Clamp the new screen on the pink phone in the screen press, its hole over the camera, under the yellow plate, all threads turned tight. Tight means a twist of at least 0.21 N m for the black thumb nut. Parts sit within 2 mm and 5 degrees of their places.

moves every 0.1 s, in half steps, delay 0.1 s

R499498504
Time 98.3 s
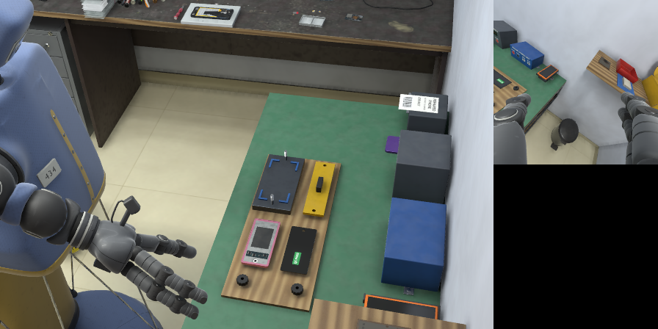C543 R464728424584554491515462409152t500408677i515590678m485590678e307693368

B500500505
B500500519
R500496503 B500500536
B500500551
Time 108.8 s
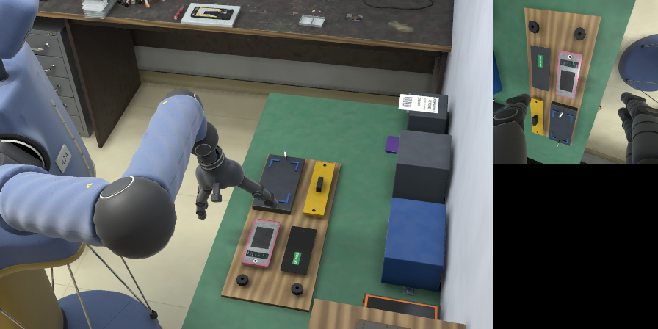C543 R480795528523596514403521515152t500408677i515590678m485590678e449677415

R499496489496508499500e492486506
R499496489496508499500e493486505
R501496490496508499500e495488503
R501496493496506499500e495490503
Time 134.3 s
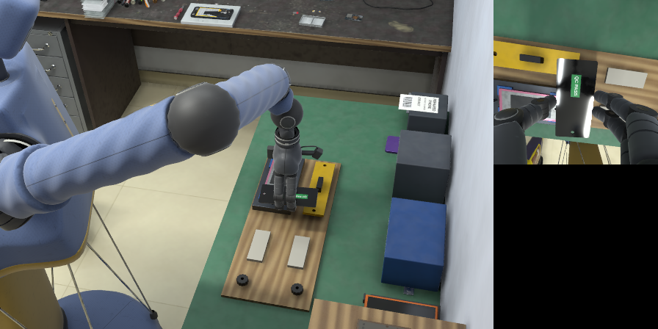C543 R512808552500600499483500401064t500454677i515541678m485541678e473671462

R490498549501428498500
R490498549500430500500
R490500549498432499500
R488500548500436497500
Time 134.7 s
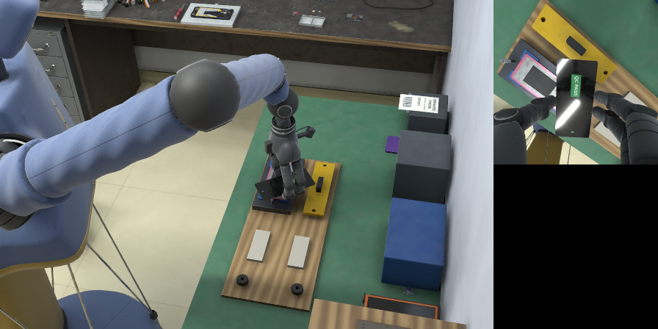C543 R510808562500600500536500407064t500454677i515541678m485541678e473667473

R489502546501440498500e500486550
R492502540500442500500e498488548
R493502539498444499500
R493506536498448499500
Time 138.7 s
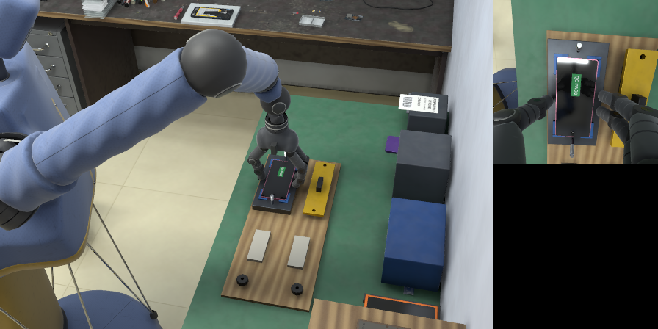C543 R507820581502600500597498476078t500448677i515549678m485549678e476668496

R497478503
R497466503
R499460502
R499460502
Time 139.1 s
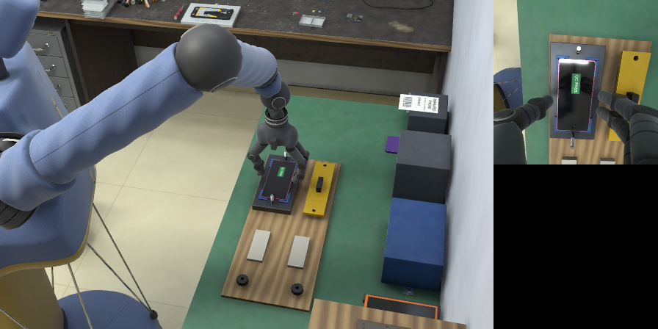C543 R507815581502600500597498476078t500449677i515549678m485549678e474664496

R497472500
R499486502
hold
hold
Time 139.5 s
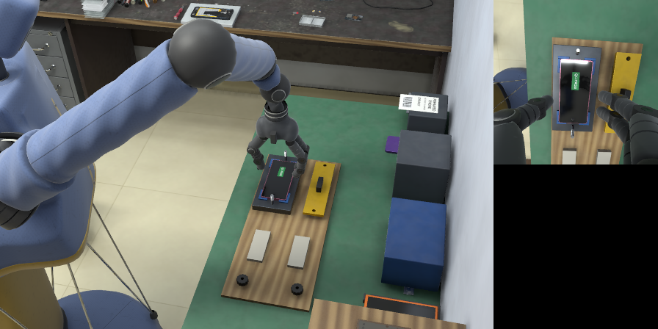C543 R507810581502600500597498476078t500449677i515549678m485549678e472661495

hold
R496502502t500508500i500492500m500492500
R497506503t500512500i500488500m500488500
R498510506t500512500i500488500m500488500
R499512507499502502500t500512500i500488500m500488500
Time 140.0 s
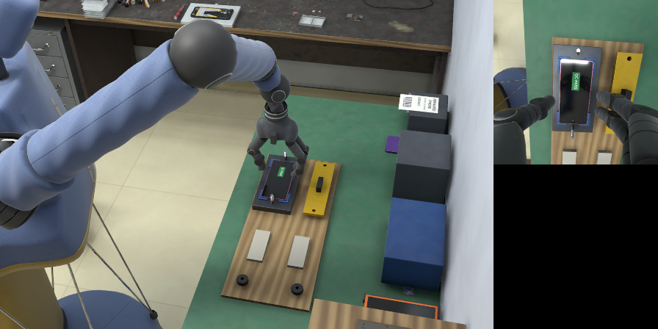C543 R507811581502600500597498476067t500454677i515544678m485544678e472662495

R498514506t500512500i500488500m500488500
R497514503t500508500i500493500m500493500
R499508502t500506499i500495499m500495499
Rt500503500i500497500m500497500
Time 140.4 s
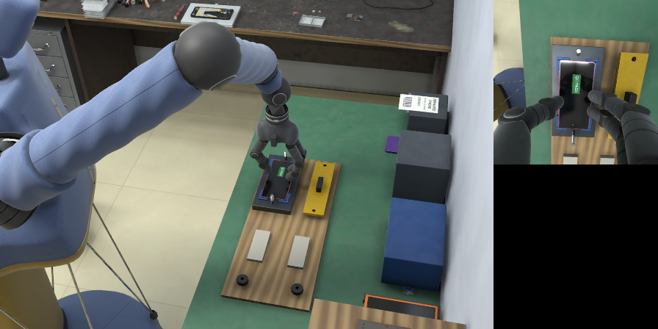C543 R507815582501600499597499475040t500468677i515530678m485531678e474664497

Rt500506498i500496499m500495499
Rt500513496i500490497m500490497
Rt500501500i500499500m500499500
R499506502t500506499i500495499m500495499
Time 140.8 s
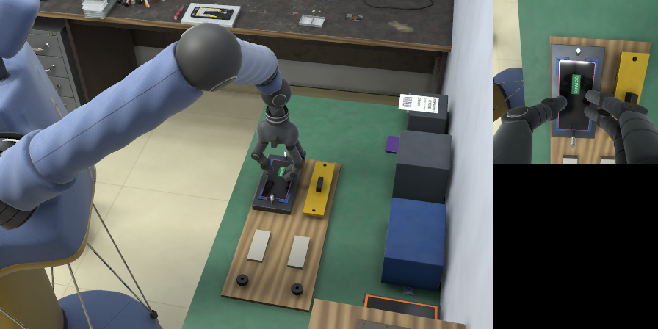C543 R507815582501600499597499475032t500473676i515527678m485527678e474664497

R499514502t500494503i500503502m500503502
R499516502
R497510500
R496504502
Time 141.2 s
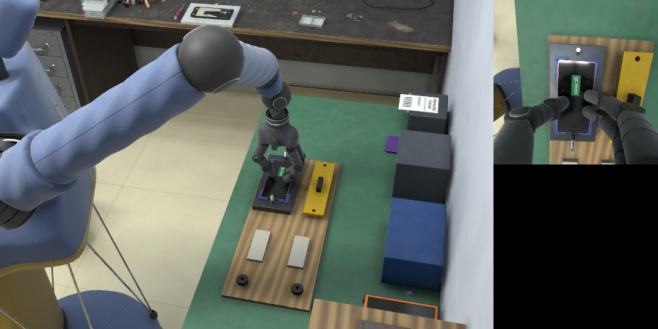C543 R507818582501600499597499475027t500475676i515524678m485524678e475666497

Rt500499500
hold
Rt500498500
hold
R497500500t500498501
R497500497t500498501
hold
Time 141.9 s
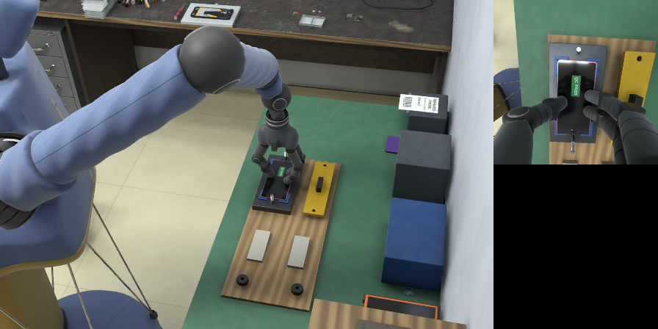C543 R507818582501600499597499475029t500474676i515525678m485525678e475666497

R497500495t500498501
hold
hold
R496496502
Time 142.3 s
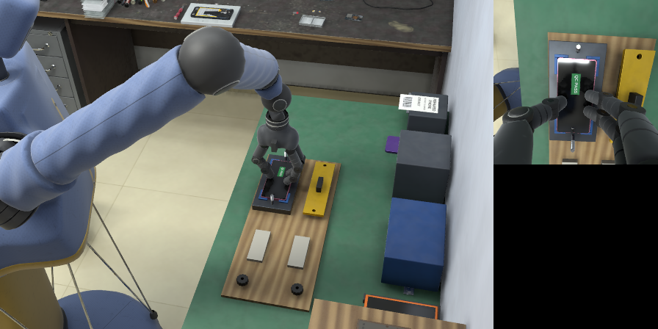C543 R507818581501600499597499475030t500473677i515525678m485525678e475666496

R497490503
hold
Rt500501500
R497498500
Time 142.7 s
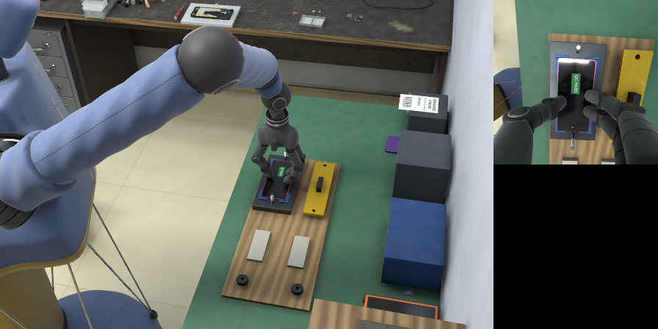C543 R507817581501600499597499475031t500472677i515525678m485525678e475666496

hold
R499496502t500498499i500503500m500503500
R499484502t500489499i500512500m500512500
R497472503t500486500i500515500m500515500
R496466502t500488500m500512500
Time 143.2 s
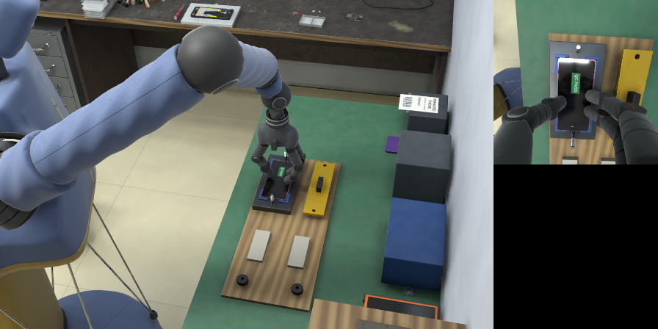C543 R507816581501600499597499475036t500470676i515528678m485529678e474665496

R499470502
R499476502e492488501
R499486502
R497492503
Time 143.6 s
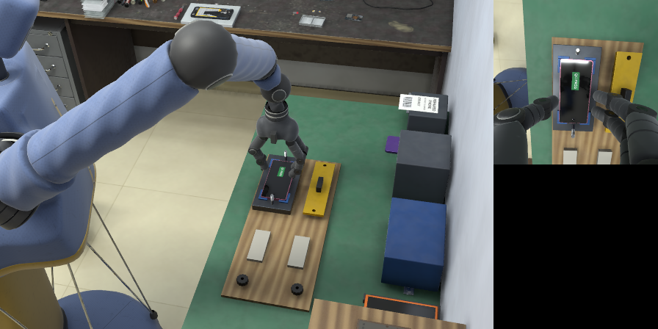C543 R507810581501600499597499475059t500458677i515540678m485540678e472661495

hold
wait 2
R499500502t500507500i500492500m500492500
R499506502t500512500i500488500m500488500
R499514504t500512500i500488500m500488500
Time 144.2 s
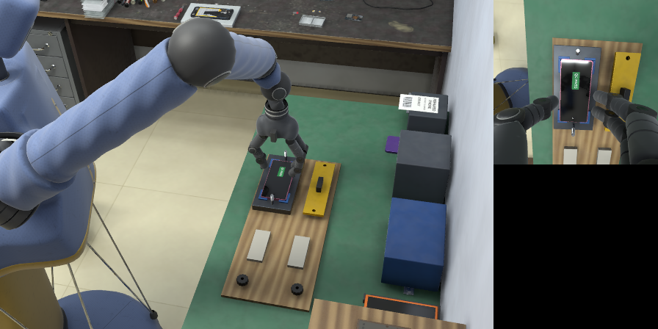C543 R507809581501600499597499475060t500458677i515540678m485540678e471661495

R499520507t500502500i500498500m500498500
R499520507501502498500t500509497i500493498m500492498
R497516503t500502500i500499500m500498500
R497508500t500511497i500492498m500491498
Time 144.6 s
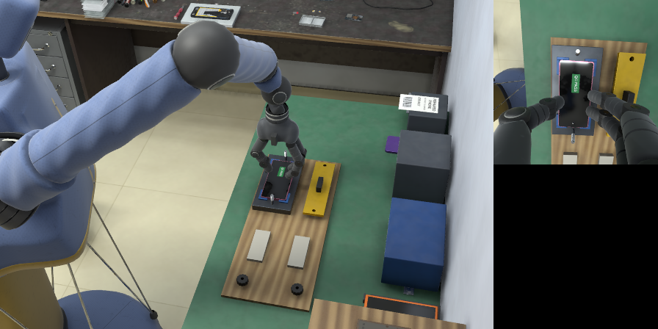C543 R507814582501600500597499474039t500469676i515530678m485530678e473663496

Rt500500502i500499501m500499501
Rt500504499i500496499m500496499
Rt500509497i500492498m500492498
R499500502t500498501i500500501m500501501
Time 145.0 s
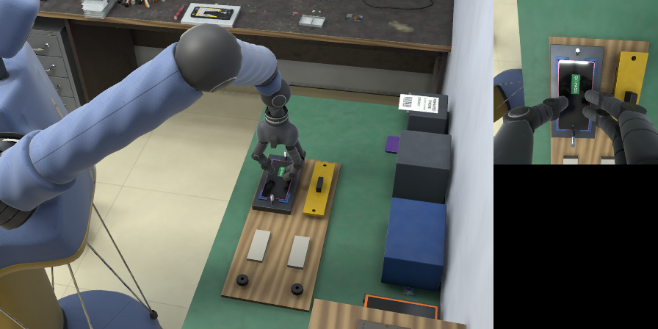C543 R507815581502600500597498474028t500475676i515525677m485524678e474664496

R499506502
R499514502m500506502
R499514502
R499510502
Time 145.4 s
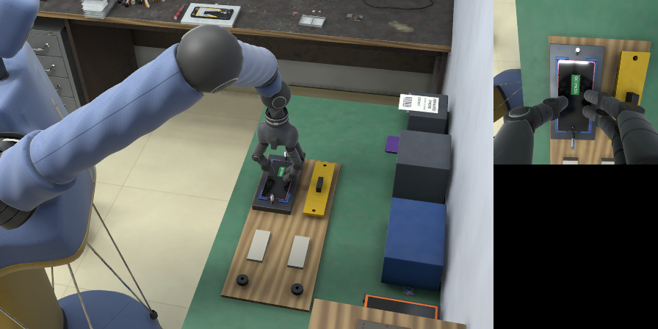C543 R507817581502600500597498474028t500474677i515524678m485524678e475665496

hold
hold
R497500500
R497500497
R498500496
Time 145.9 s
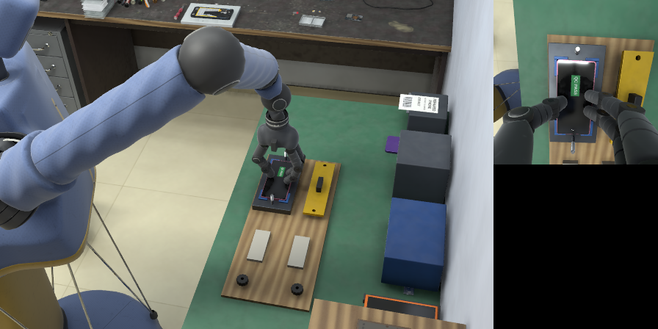C543 R507818581501600500597499474029t500473677i515525678m485526678e475666497

R498500496
hold
R497500500498498499500t500499500
R499494502
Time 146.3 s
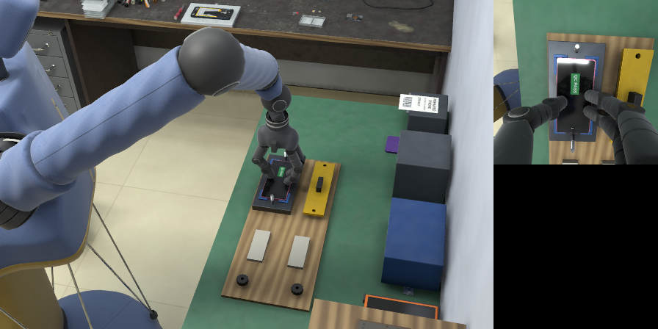C543 R507818581501600500597499474030t500473677i515525678m485526678e475666496

R499490502
R497490500
hold
hold
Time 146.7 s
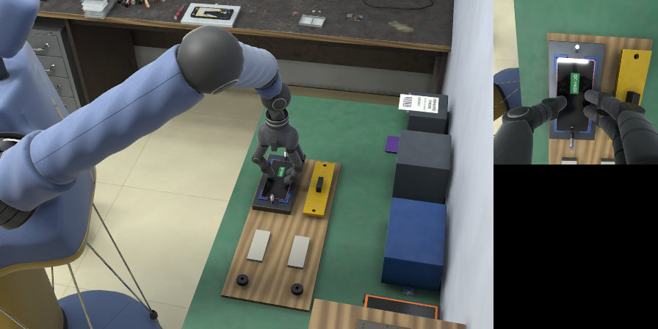C543 R507817580502600500597498475030t500473677i515525678m485526678e474665496

hold
R497484503t500492500i500509500m500508500
R497470503t500486500i500516500m500515500
R499466502t500487500
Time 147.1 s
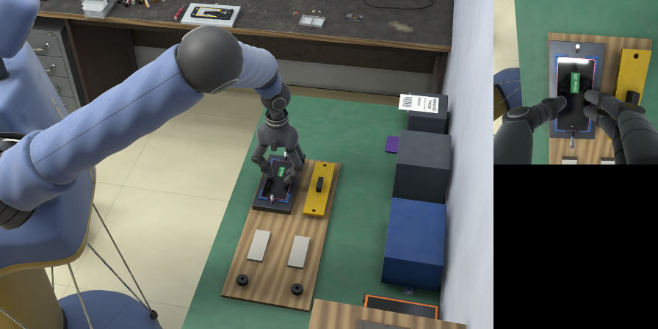C543 R507816580502600500597498475033t500471677i515526678m485527678e474665496

R499470502
R499478502
R497486503
R497492503
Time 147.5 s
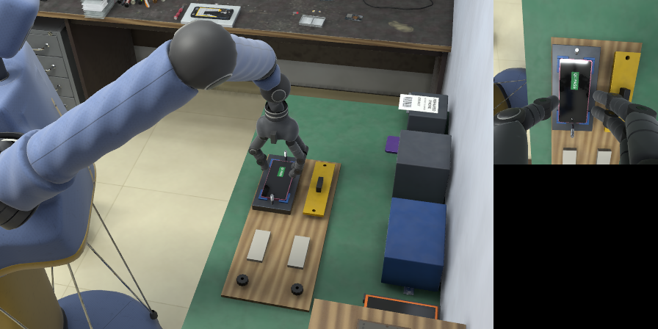C543 R507810580502600500597498475059t500459677i515540678m485540678e472661494

hold
hold
hold
R499502502t500508500i500491500m500491500
R499506502t500512500i500488500m500487500
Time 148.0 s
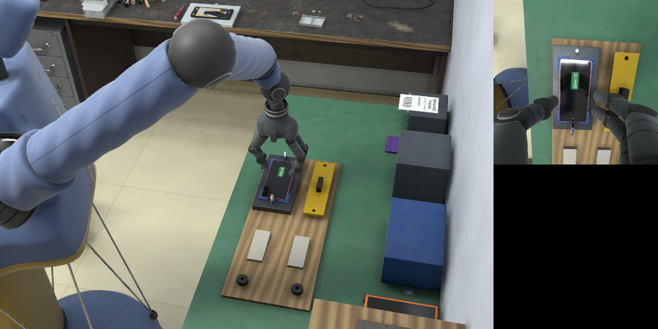C543 R507809580502600500597498475060t500458677i515541678m485540678e471661494

R496514505t500512500i500488500m500487500
R496520507500502500500t500503499i500498499m500497499e511514512
R498520506t500510497i500492498m500492498
R499516504t500502499i500498499m500497499
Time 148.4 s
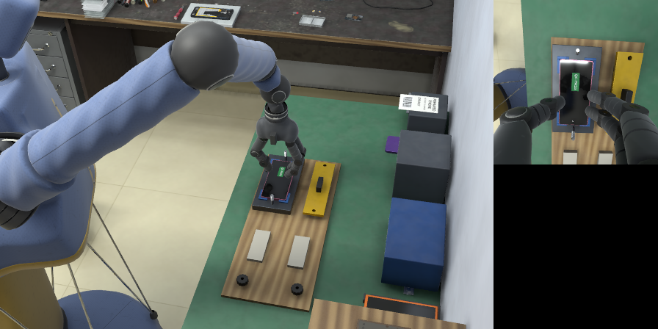C543 R507812581502600499597498474037t500470677i515530678m485528678e473663496

R499510502t500510498i500491499m500491499
Rt500514496i500488497m500488497
Rt500499501i500500501m500500501
Rt500494503i500503502m500505502
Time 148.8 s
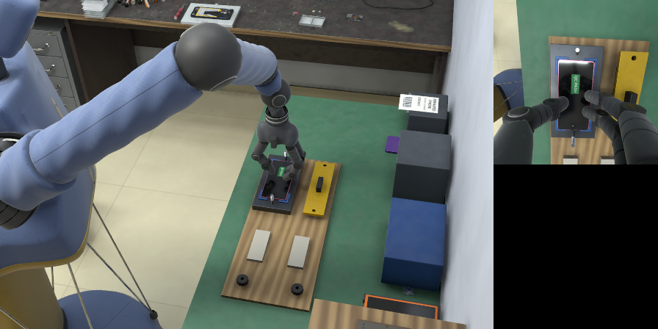C543 R507815581502600500597498474020t500479674i515522676m485521677e474664496

hold
R497506503m500504501
R499514502i500501500
R499514502
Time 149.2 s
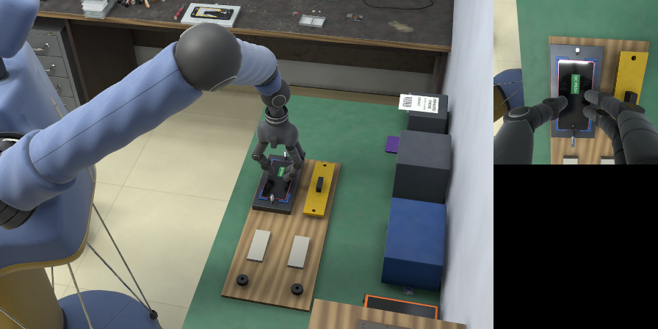C543 R507816581502600500597498474029t500473677i515525678m485525678e474664497

R499510502
hold
hold
hold
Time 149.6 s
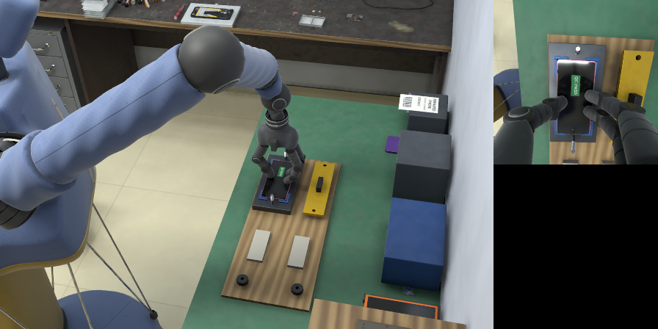C543 R507818581502600500597498474029t500474677i515525678m485525678e475666497

R498500499t500499500
R498500496
R497500495
R497500495
hold
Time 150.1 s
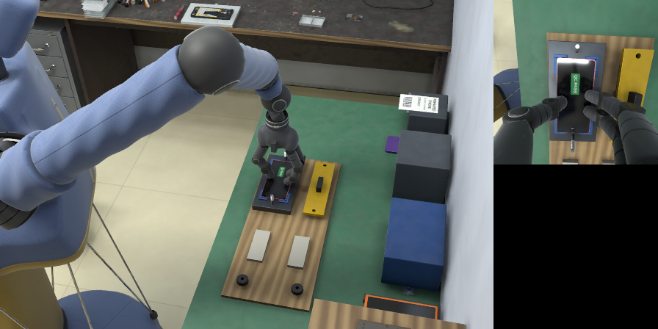C543 R507818580501600500597499474030t500473676i515525678m485525678e475666496

hold
R497494503
R497490503
R499490502
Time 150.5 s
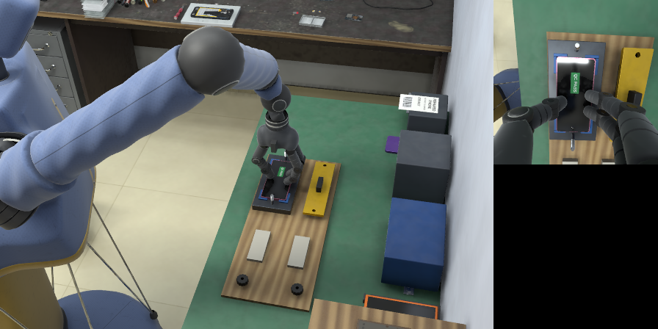C543 R507817580502600500597498474030t500473677i515525678m485525678e475666496

R497494500
hold
hold
R499484502t500496500i500504500m500504500
R499470502t500488500i500513500m500513500
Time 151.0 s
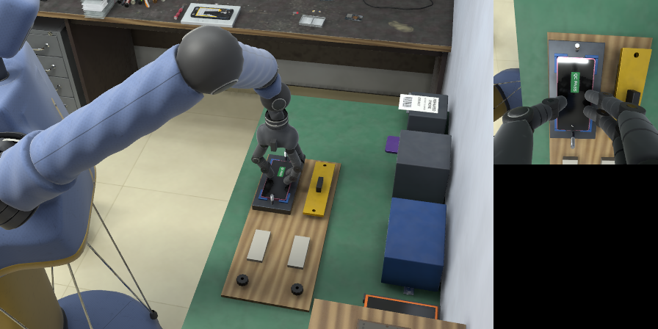C543 R507817580502600500597498474030t500473677i515525678m485525678e474665496

R497466503t500486500i500515500m500515500
R496470502
R497478503
R499486502i500502500
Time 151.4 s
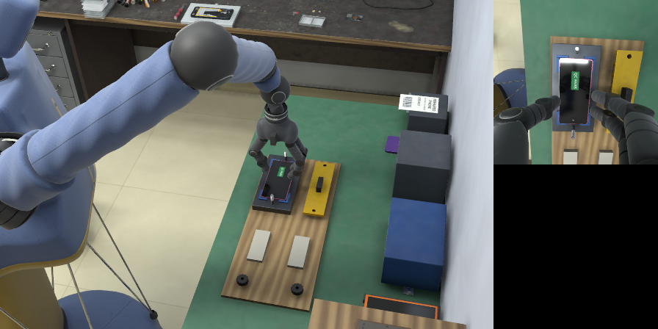C543 R507811580502600500597498474056t500460677i515539678m485539678e472662494

R499492502
hold
hold
hold
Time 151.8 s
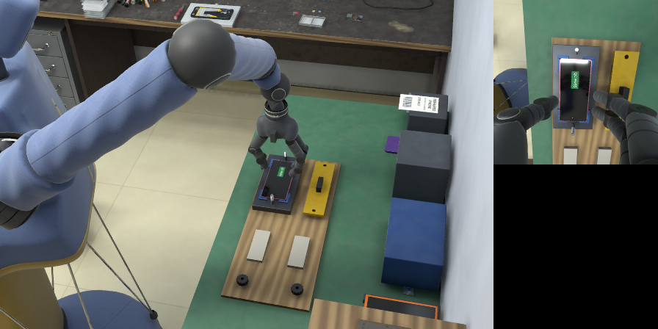C543 R507809580502600500597498474060t500458677i515540678m485541678e471661494

R499502502t500508500i500491500m500491500
R497506503t500512500i500488500m500487500
R498514506t500512500i500488500m500487500
R498520512500498500500t500503499i500497499m500497499
R498520509t500510497i500492498m500492498
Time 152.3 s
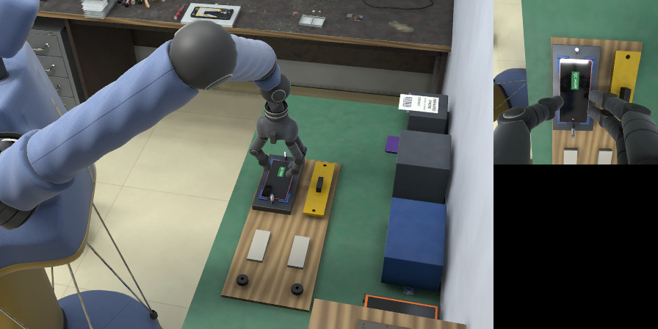C543 R507811580502600500597498474040t500468677i515531678m485530678e472662495

R499516504t500502499i500498499m500497499
R499508502t500510498i500492499m500491499
Rt500499502i500499501m500500501
Rt500503500i500497500m500497500
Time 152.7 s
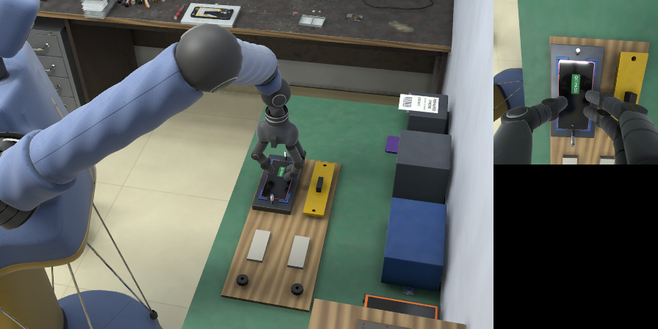C543 R507815581501600500597498475029t500474675i515526677m485525677e474664496

Rt500496502i500502501m500503501
R497500503t500498501
R499506502
R499514502e506510508
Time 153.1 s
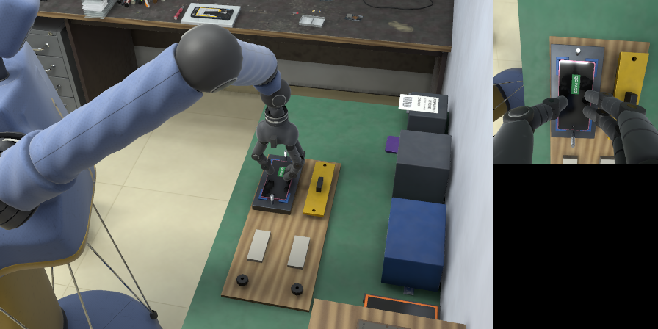C543 R507815581502600500597498475029t500474676i515525678m485525678e474665496

R499514502
R496510502
hold
hold
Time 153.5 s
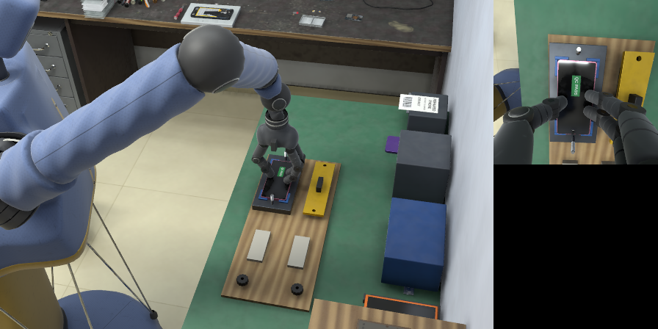C543 R507818582501600500597499475029t500474676i515525678m485526678e475666497

Rt500499500
hold
R499500502
hold
R499500502
hold
R499502502t500499501
hold
Rt500498501
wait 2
R498502499
R498502496
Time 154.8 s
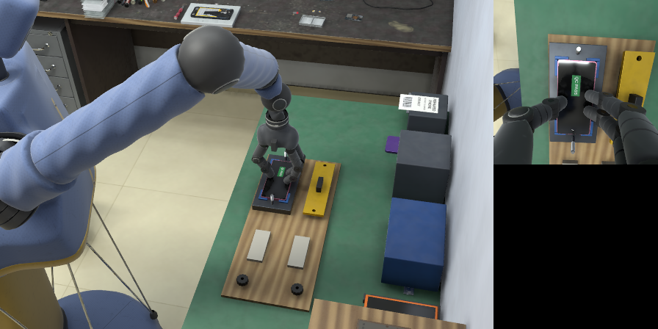C543 R507818581501600500597499475030t500473677i515525678m485526678e475666497

R498502496
R498502496
R497502497
hold
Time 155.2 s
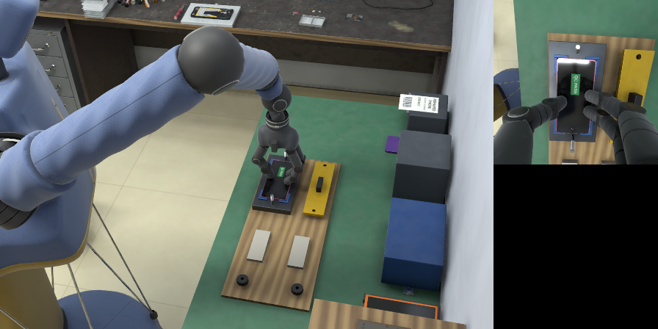C543 R507818581501600500597499475030t500473677i515525678m485526678e475666496

R497496500
R497492500
R497492503
R497494503t500501500
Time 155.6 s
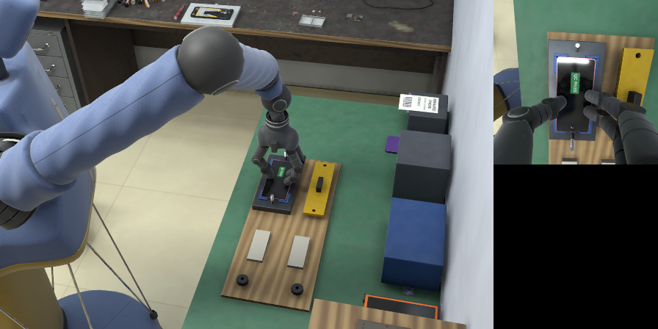C543 R507818580501600500597499475031t500472677i515525678m485526678e475666496

hold
hold
R499484502t500497499i500504500m500504500
R499470502t500488499i500513500m500513500
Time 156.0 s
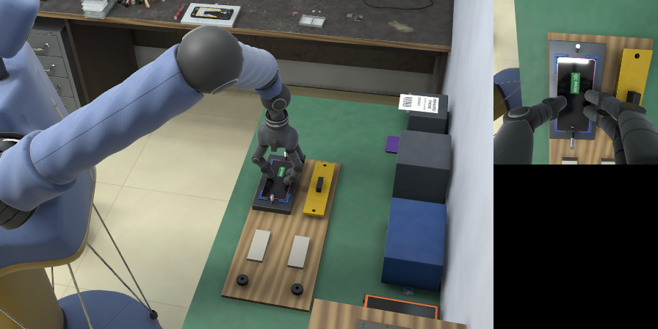C543 R507817580501600500597498475030t500473677i515525678m485526678e474665496

R496464502t500486500i500515500m500514500
R496470502m500511500
R499478502
R500486503t500498500i500502500
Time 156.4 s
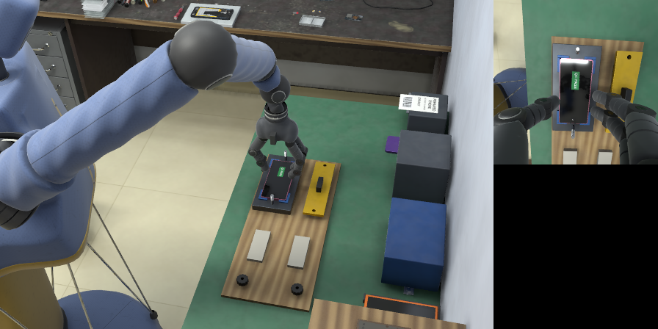C543 R507811580502600500597498475057t500459677i515540678m485539678e472662494

hold
hold
hold
R522496493509500484500t500509500i500492500m500491500
R554498483516500472500t500512500i500488500m500488500
